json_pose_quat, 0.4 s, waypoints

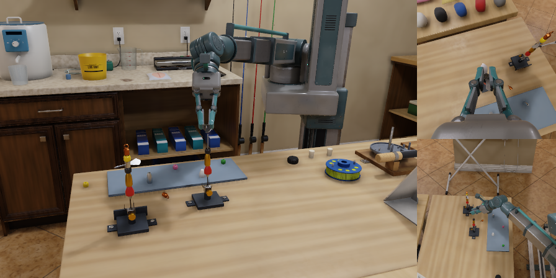R 336 798 222, -6 73 -68, 100 9 0, 10. Base. Camera 263 1637 496, 7 -93 -35, -100 -8 1
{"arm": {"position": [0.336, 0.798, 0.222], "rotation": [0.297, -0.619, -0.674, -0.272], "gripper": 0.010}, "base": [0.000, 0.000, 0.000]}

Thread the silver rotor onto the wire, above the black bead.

{"arm": {"position": [0.332, 0.798, 0.208], "rotation": [0.298, -0.619, -0.674, -0.272], "gripper": 0.000}}
